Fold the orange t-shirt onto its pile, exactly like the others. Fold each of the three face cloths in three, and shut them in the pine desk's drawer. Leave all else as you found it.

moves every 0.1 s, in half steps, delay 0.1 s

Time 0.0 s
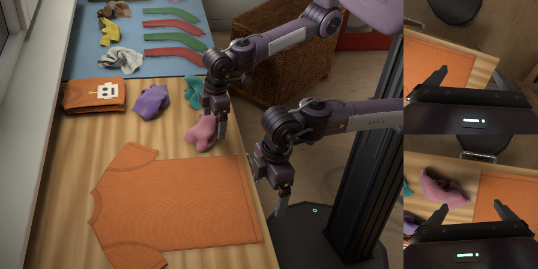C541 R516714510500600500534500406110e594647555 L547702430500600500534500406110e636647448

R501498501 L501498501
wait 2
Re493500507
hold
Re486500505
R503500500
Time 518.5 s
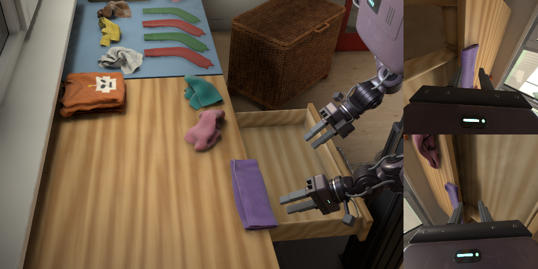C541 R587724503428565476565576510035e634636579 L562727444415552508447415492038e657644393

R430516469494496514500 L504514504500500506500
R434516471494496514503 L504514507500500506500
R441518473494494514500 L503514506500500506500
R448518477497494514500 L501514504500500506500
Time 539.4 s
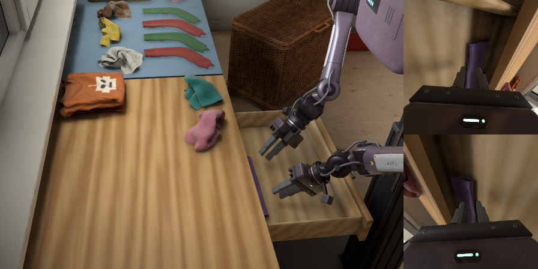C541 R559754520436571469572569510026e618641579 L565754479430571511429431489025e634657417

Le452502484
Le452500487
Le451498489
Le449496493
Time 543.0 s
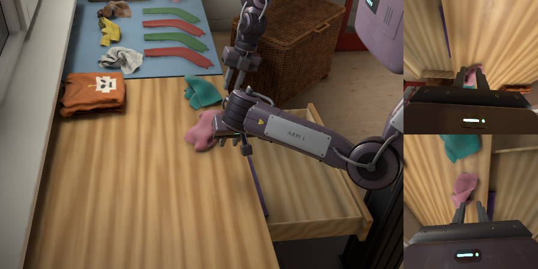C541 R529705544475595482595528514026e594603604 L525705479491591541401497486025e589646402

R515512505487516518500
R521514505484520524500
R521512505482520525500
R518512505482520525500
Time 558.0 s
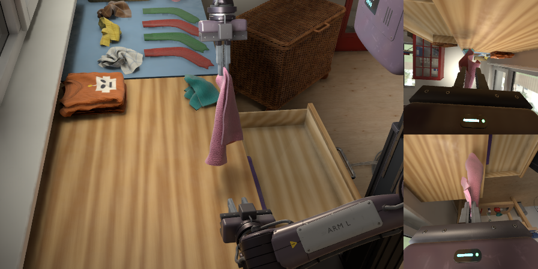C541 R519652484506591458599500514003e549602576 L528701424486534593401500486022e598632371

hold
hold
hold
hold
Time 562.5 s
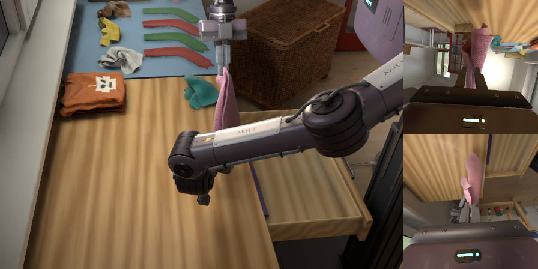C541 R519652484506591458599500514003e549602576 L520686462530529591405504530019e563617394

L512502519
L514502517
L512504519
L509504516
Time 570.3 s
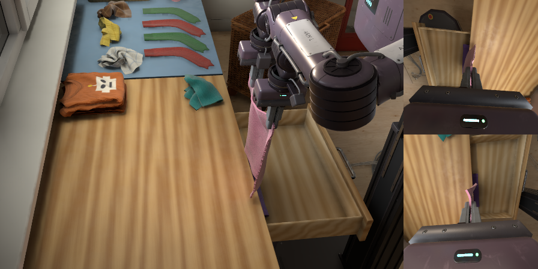C541 R543675507496600508599503514003e541574567 L549675462495600506401496486003e559596387

hold
hold
hold
hold
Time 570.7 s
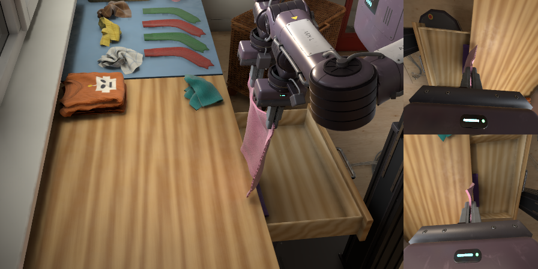C541 R543675507496600508599503514003e541574567 L549675462495600506401496486003e559596387

hold
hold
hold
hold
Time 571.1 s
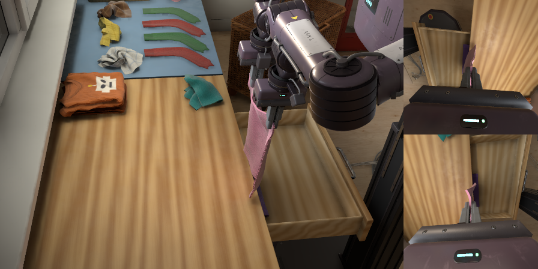C541 R543675507496600508599503514003e541574567 L549675462495600506401496486003e559596387

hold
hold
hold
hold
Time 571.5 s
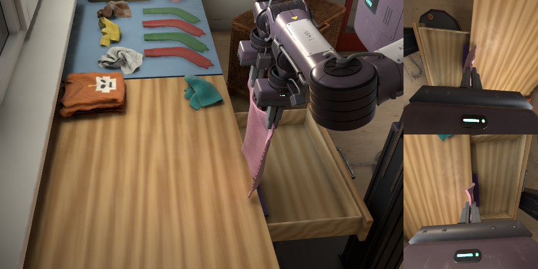C541 R543675507496600508599503514003e541574567 L549675462495600506401496486003e559596387

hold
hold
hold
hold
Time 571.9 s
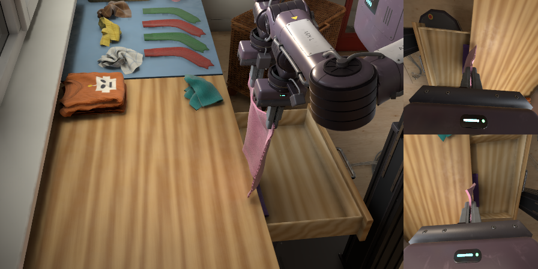C541 R543675507496600508599503514003e541574567 L549675462495600506401496486003e559596387

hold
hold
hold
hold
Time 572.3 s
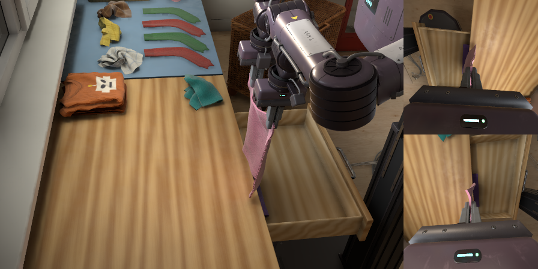C541 R543675507496600508599503514003e541574567 L549675462495600506401496486003e559596387

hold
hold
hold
R506498500 L506500500
R520500503 L518500499e499490499
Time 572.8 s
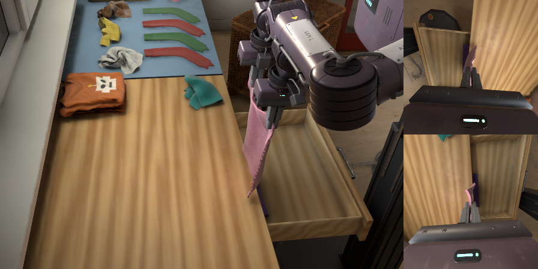C541 R543675507496600508599503514003e541574567 L549675462495600506401496486003e559596387

R532502508499500499500 L534500498500500497500e497480500
R539504510497500497500 L538502497e496472501
R536504510 L537504498500500497500e496474501
R528506507500500497500 L528504501502500496500e497480500
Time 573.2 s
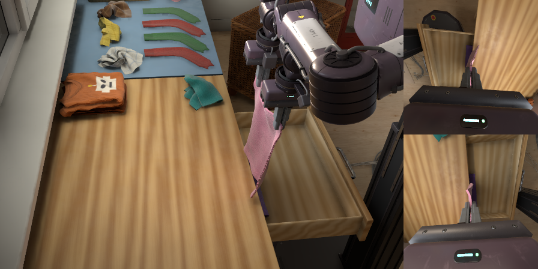C541 R548675508497600507599502514003e542575569 L555675462497600506401498486003e558592387

R520510503499500496500 L521506499e499488501
R514514500 L514512498e500500503
R511518500 L510518499e500506503
R508524500 L508524500500498500500e500514506
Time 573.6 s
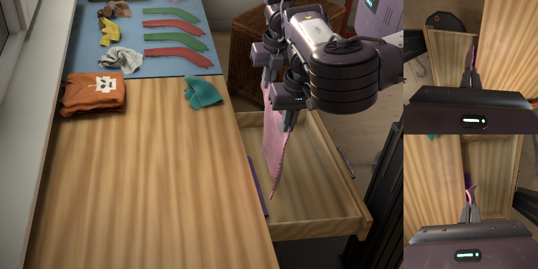C541 R552678510499600506599501514003e543577570 L559677462499600507401500486003e558589387

R508530500 L508530500
R506534500 L507534499
R506534500 L504534499500500500500
R504530499 L504532499
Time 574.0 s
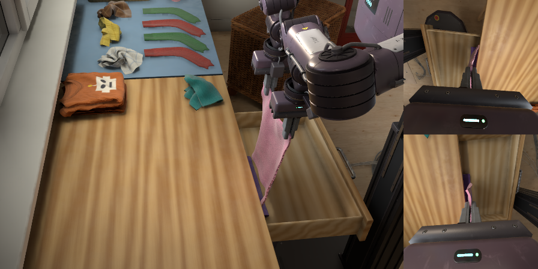C541 R554686510499600506599501514003e542582569 L561685462499600507401500485003e558594388

R504524499 L503526500
R499516499500498497500 L499516499501500499500
R490508498502500496500 L492508500502500496500
R479504495502500493500 L477504496500500494500
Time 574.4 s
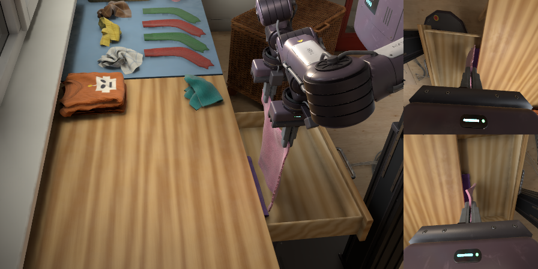C541 R554690510499600506599500515003e541585568 L561690462500600507401501486003e558597388

R468504495502500493500 L466504493500500494500
R458502493500500494500e495492491 L459504492502498493500
R455502490500500494500e492490486 L456502492502498493500
R456502492502500493500 L456502492500500494500
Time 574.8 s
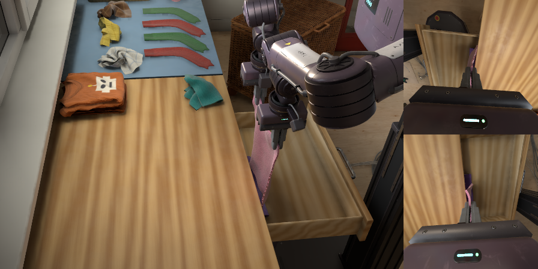C541 R546691509504600507599495514003e541584567 L554691461505600508401506486003e558597388

R462506495502500493500 L461506493502500496500
R465510495 L465510495502500496500
R466512493500500497500 L465512495502500496500
R468514495502500496500 L468516495502500496500
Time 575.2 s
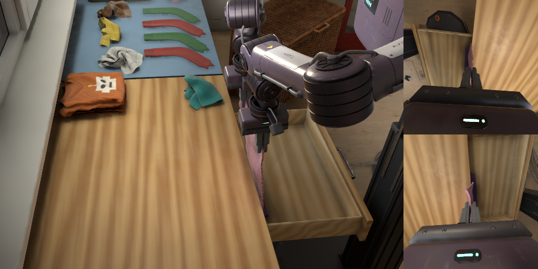C541 R537693507508599508599491514003e539584563 L544693460509599508402510486003e558596389

R466518493502500496500 L468518495500500497500
R466520493500500497500 L466520493500500497500e489500524
R466520493500500497500 L466520493500498497500
R465520495 L463522493500498497500
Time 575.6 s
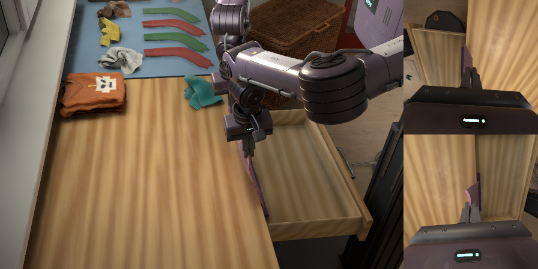C541 R528698506512599509598487514003e537587557 L535697458512599509402513486003e556597393

R465524495 L463524493
R462526495 L463526493
R461526493 L463526493
R463526493 L463526493
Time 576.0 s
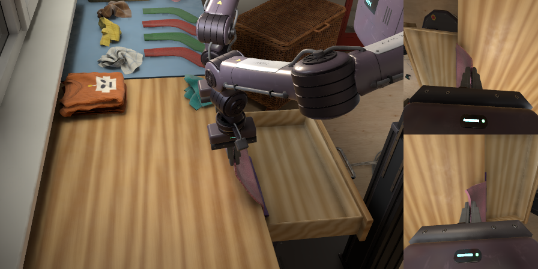C541 R520703505512599509598487514003e536590553 L527702457513599509402514485003e555599397

R463526493 L462528495500500503500
R463528493500500503500 L462528495500500506500
R461528493500500506500e497520465 L462528492500500506500
R462528495498500507500e497516465 L463528493500500506500
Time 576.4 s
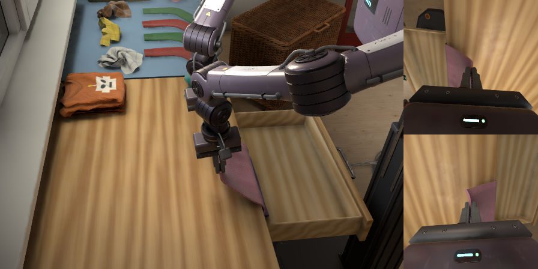C541 R512709503512599509598487514003e535594547 L518709456512599509402513485003e554602403

R465526495 L466526493498500504500
R470520495498500504500 L470520495500500506500
R477516496500500506500 L476518495500500506500
R480512497500500506500 L482514495498500504500
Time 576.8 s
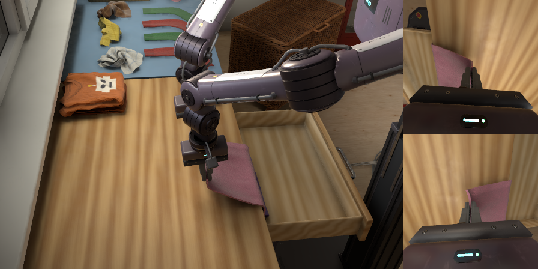C541 R503716502508599508599491514003e535598540 L510716455508599508401509486003e554606410

R486510497 L486510497498498504500
R490508498500500503500 L489508497500498506500
R492506500500500506500 L493506498
R496502498 L499502499
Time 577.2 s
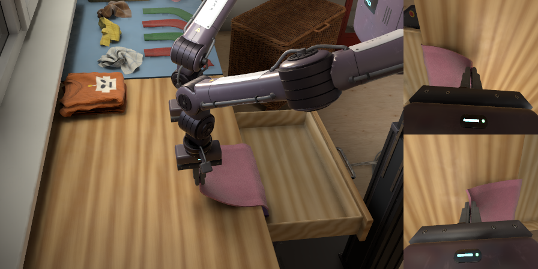C541 R499718502505600508599494514003e535600538 L506718454505600508401506485003e554607412

hold
L503498497499500501500
hold
hold
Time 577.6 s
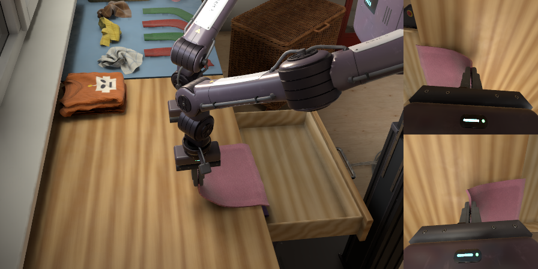C541 R498719502504600508599495514003e535600538 L506719454504600508401505485003e554608413

hold
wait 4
R510500502498498507500 L513498499500500508500
R518500505498498516500 L524498499498500516500
R521498505498500518500 L528498501498500518500
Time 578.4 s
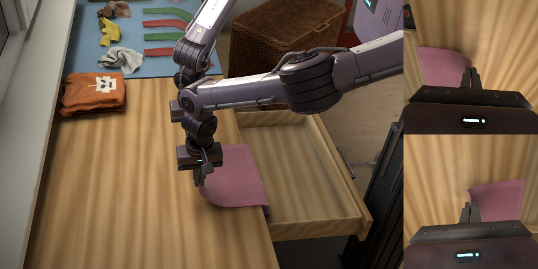C541 R499719502500600507599499515003e535600540 L507719454500600507401501485003e554607410

R523498504497500520500e506502538 L525498504498500518500
R520500503495500518500e509510538 L524500502498500518500
R520502503497500517500e510512534 L524502502498500518500
R517502503498500518500 L523502504498500518500
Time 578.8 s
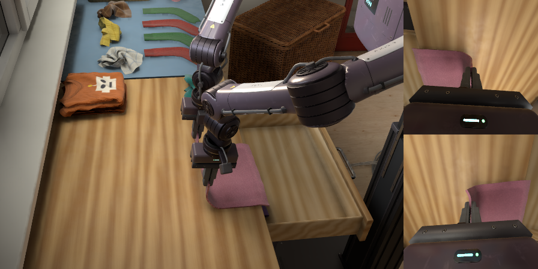C541 R504719503486599505598513514003e537600549 L512719455487599505402487486003e556607401

R518502502497500520500 L523502504498500521500e505498485
R521502502497500520500 L523504501498500521500
R521504502497500520500 L521506502498500521500
R520510503498500521500e511518517 L521510502497500520500
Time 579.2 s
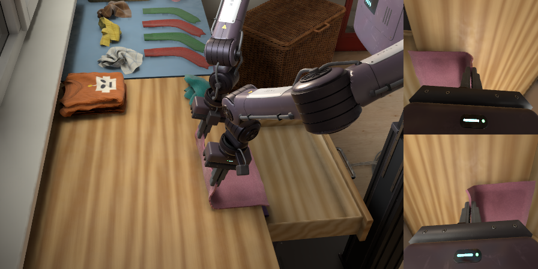C541 R508720503472596502595527514003e538601555 L517720455472596503405473486003e557607397

R518514502496500523500e516530520 L518512502497500520500
R518516502496500523500e515528519 L518516502496500523500
R518516502496500523500e515528516 L518516502496500523500
R517516501497500520500e518530516 L518518502498500521500
